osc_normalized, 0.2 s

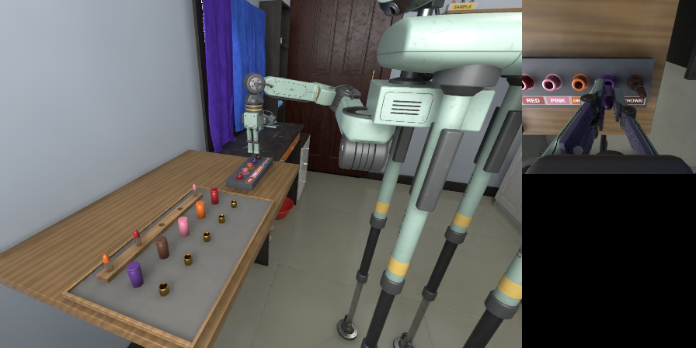R 599 -196 91, 0 0 -100, -4 -100 0, 10. Base. Camera 313 681 419, 25 -87 -43, -96 -29 1

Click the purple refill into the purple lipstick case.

[0.000, -0.002, -0.029, 0.024, -0.006, 0.000, 0.89, 0.000, 0.000, 0.000]
